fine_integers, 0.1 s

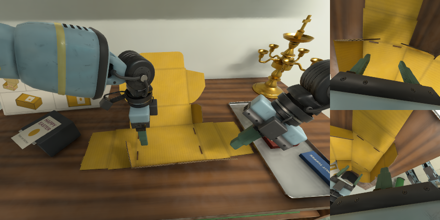R 410 -226 121, 10 49 -87, -68 -60 -42, 0. L 528 8 75, 1 -1 -100, 100 -8 1, 80. Base. Head -8 41. Camera 219 -13 428, 74 -11 -66, -14 -99 0
40986,-22605,12057,-24259,10020,1386,0,52793,796,7489,22992,21176,-59,8010,0,0,0,-1450,7221

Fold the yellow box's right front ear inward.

37460,-24661,9860,-23804,6789,897,36,52786,675,3389,22652,21795,73,8009,-5,17,0,-1450,7222
